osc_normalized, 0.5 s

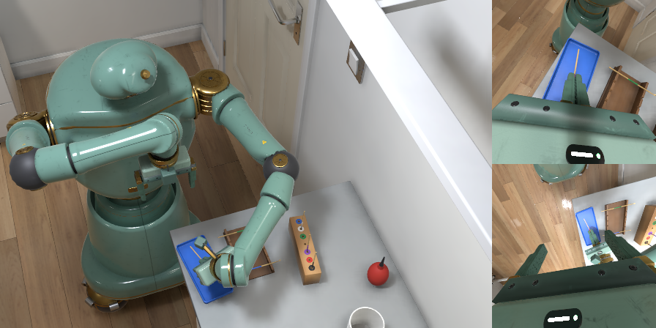R 410 42 287, 0 0 -100, 0 100 0, 110. L 502 103 49, -61 -17 -77, -31 95 4, 1. Camera 1357 -126 1649, -56 22 -80, 33 94 3

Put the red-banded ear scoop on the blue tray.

[0.000, 0.000, 0.000, 0.000, 0.000, 0.000, -1.00, -0.004, -0.012, -0.045, -0.057, 0.045, -0.037, 0.99]
